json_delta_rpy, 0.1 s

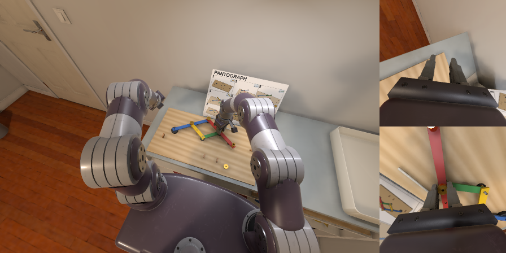R 522 7 56, 0 0 -100, -83 56 0, 23. L 512 388 176, 56 24 -79, 77 -50 39, 36. Base. Head 19 57. Camera 10 24 840, 51 18 -84, 33 -95 0

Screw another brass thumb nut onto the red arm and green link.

{"right": {"position": {"x": -0.4, "y": 1.0, "z": -0.1}, "rotation": {"roll": -0.4, "pitch": -0.1, "yaw": -11.9}, "grip": 0.00}}
